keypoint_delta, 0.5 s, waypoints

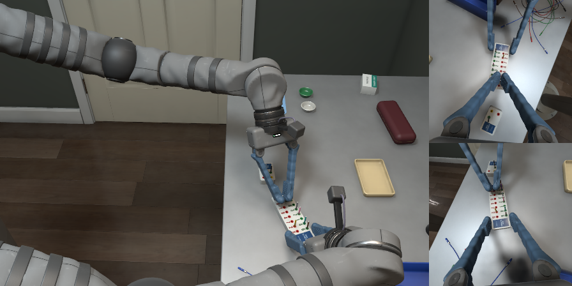R 177 757 495, -20 74 64, 95 0 30, 44. L 140 739 585, 18 83 -53, -95 0 -32, 1. Camera 779, -1 70 71, 100 1 0

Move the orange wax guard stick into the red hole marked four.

R499506500509501502491502496 L499498499493500498507500503
